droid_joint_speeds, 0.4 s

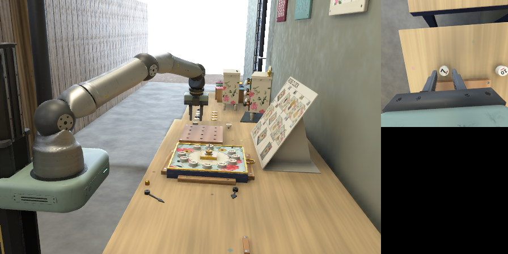R joints -56 65 11 39 -6 69 -30, 407 647 42, -1 14 -99, 100 3 0, 36. Torso joints 475. Base. Camera 519 -937 453, -8 96 -28, 100 9 3

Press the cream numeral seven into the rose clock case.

[-0.01, 0.06, 0.00, -0.01, 0.00, -0.05, 0.00, 0.67, 0.000, 0.000, 0.000, 0.000]
